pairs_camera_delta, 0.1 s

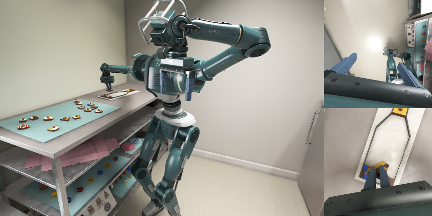R -478 -181 1682, 0 74 67, 100 3 -3, 11. L 44 -50 632, -3 95 32, -65 -26 71, 110. Base. Camera 1335, 3 -95 -32

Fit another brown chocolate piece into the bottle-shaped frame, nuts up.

R: position x=+22 y=-9 z=+33 rotation rx=+0.2 ry=+9.0 rz=+3.3 grip=-2 | L: position x=+0 y=+0 z=+0 | base forward=+0 left=+0 turn_left=+0.0
